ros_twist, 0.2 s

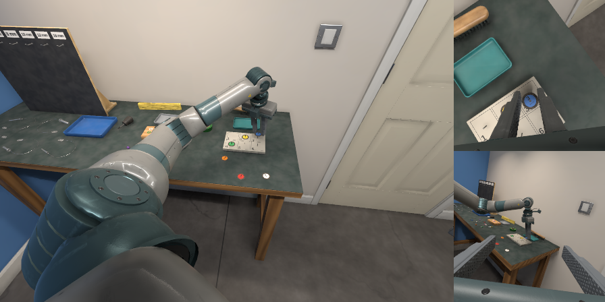R 591 -87 257, 11 99 -7, 99 -10 10, 128. L 685 509 57, 25 7 -97, 27 -96 0, 31. Camera 110 64 593, 48 56 -68, 75 -66 0

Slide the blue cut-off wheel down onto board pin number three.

right_twist: {linear: {x: 0.000, y: 0.000, z: 0.000}, angular: {x: 0.00, y: 0.00, z: 0.00}}
right_gripper: {position: 0.128}
left_twist: {linear: {x: 0.001, y: 0.006, z: -0.025}, angular: {x: 0.00, y: 0.00, z: 0.00}}
left_gripper: {position: 0.025}
